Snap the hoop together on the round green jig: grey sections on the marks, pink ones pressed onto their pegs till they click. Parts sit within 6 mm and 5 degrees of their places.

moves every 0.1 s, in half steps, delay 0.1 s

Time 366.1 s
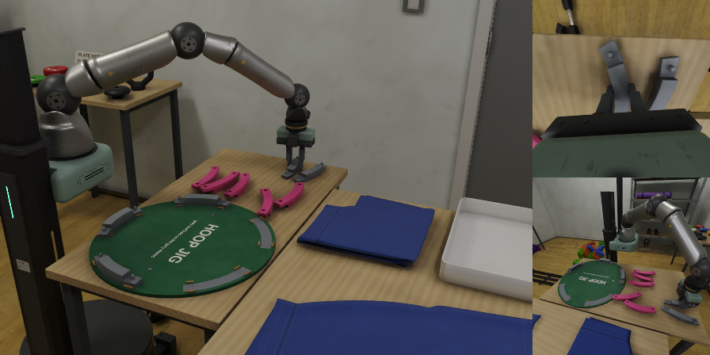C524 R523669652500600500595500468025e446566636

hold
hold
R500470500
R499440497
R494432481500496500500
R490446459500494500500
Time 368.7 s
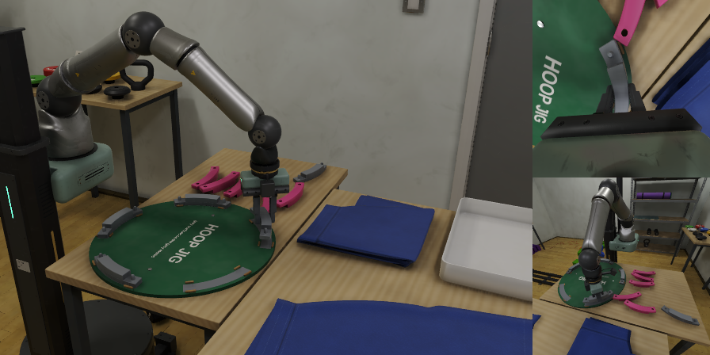C524 R498662549500600500598500518025e429552577

R500498500
hold
R500500500
R500506500
R501512503
R503512504
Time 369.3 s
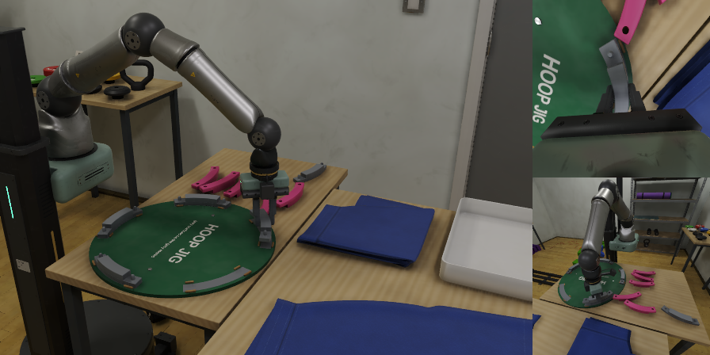C524 R498663549500600500598500518025e429553577

R503512504
R502516501
R500516500
R500510500
hold
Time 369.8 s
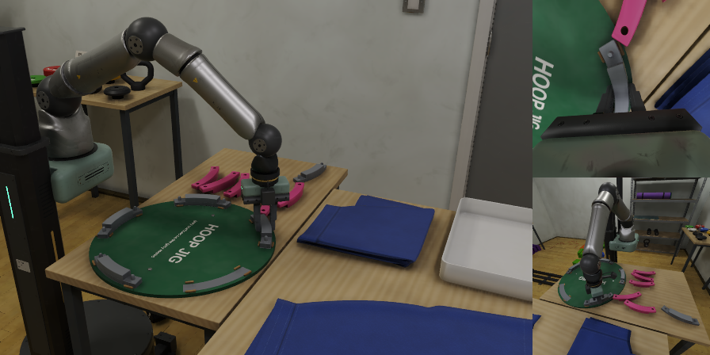C524 R499667550500600500598500518025e431555577

hold
R499502502500498500514
hold
hold
hold
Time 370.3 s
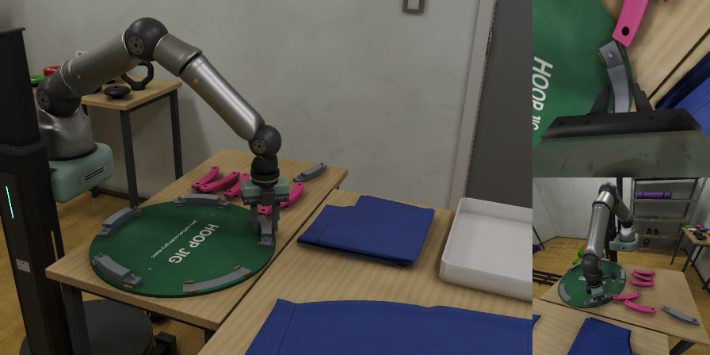C524 R499667550500600500598500519039e431555577

hold
hold
R500468500
R501440503500502500500
R506440514500506500500
R514460534500510500500
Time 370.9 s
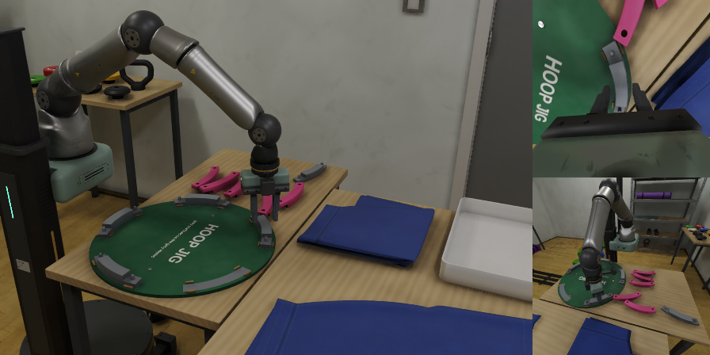C524 R499659550500600500598500517039e429551578

R526480563500516500500
R536492583500522500500
R541500592500524500500
R538502593500526500500
R538502593500526500500
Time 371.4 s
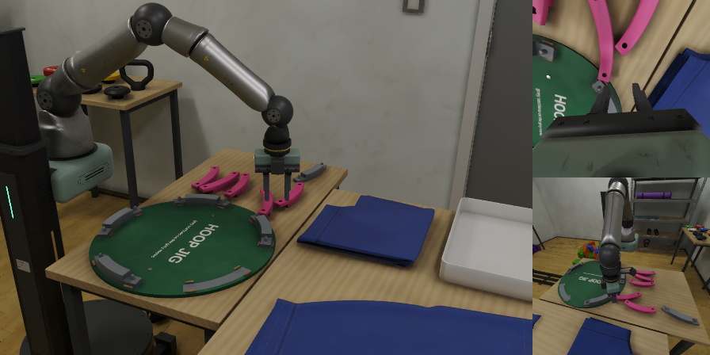C524 R507655571500600500600500499039e432548589

R540500594502526501500
R539498591500526500500
R539500591500524500500
R538502593500524500500
R539500591500526500500
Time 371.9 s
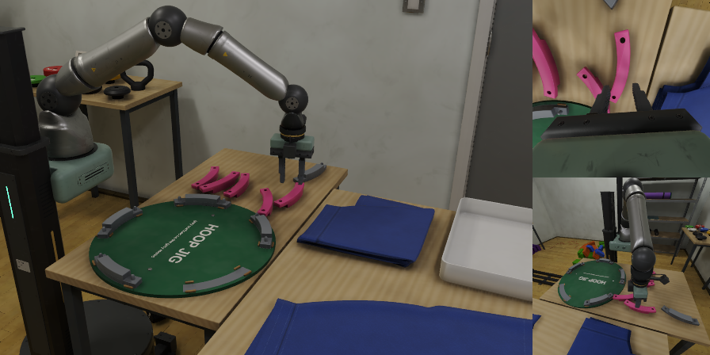C524 R518655597500600500597500474039e439552604

R538500593500526500500
R541500592500526500500
R541500592500526500500
R539500591500524500500
R536500588500524500500
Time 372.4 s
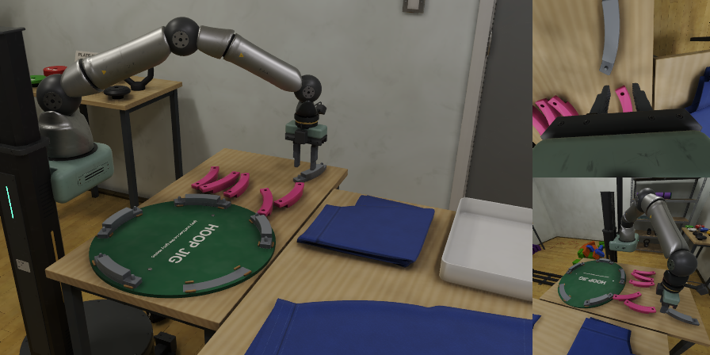C524 R529655623500600500587500451039e445561620

R533502582500522500500
R526512565501516498500
R519522543501512498500
R511516519
hold
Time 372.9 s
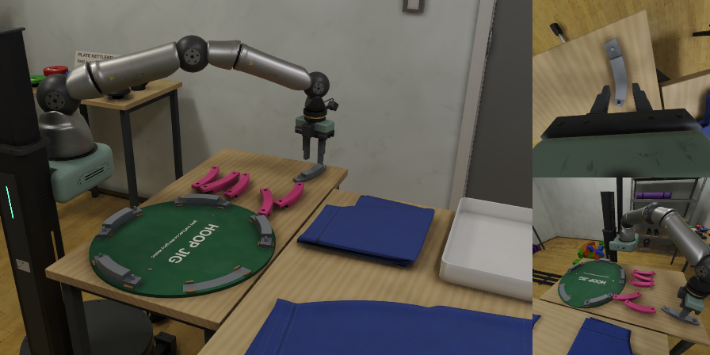C524 R536658640500600500578500437039e449574631

R500498500500500500500
R500500500
hold
R499506497
R500530500
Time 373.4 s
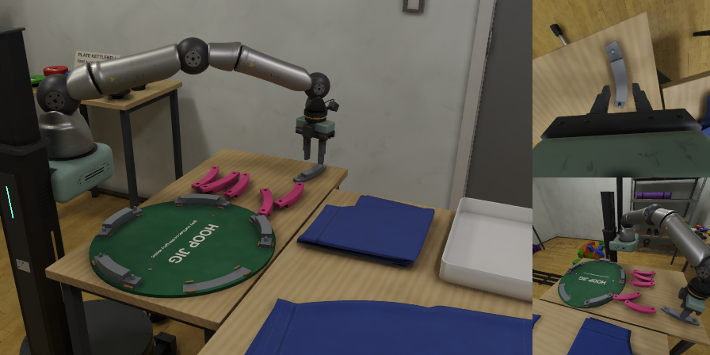C524 R537658640500600500578500437039e450576631

R500554500
R500552500
R500534500
R500516500
hold
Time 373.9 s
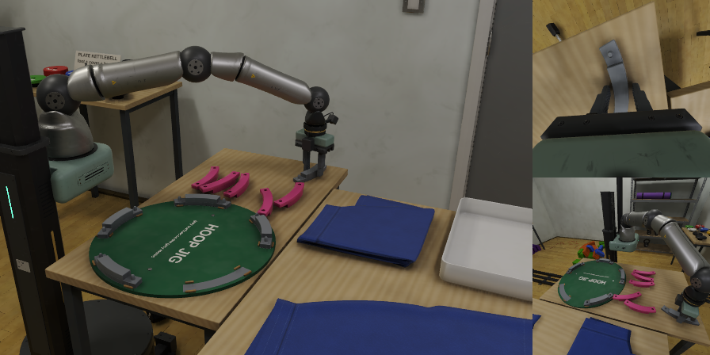C524 R536669640500600500578500437039e451582631

hold
R500500500500500500461
R500500500
hold
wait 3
R500468500
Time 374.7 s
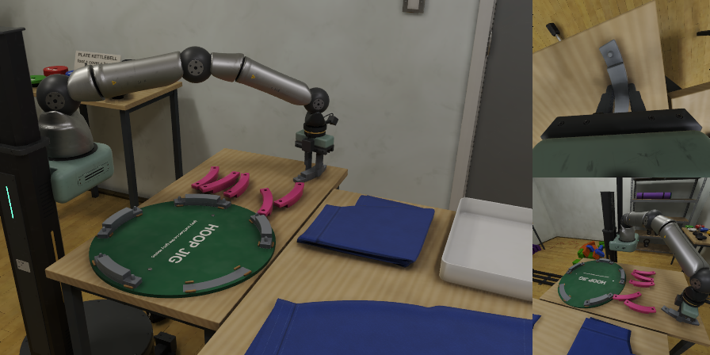C524 R536669640500600500578500437025e451582631

R499438497
R492434485
R484448465500502500500
R474468437500506500500
R463488414500508500500
